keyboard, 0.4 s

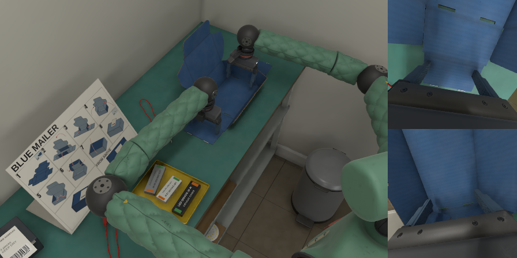R 207 1083 1191, -6 99 -9, -85 0 53, 100. L 54 1112 951, 3 100 5, 85 0 -53, 100. Base. Camera 1127, 1 77 64, 100 -1 0

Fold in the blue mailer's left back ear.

R> f33 s1 L> a2 r20 w3 i4 q4 l2 x40
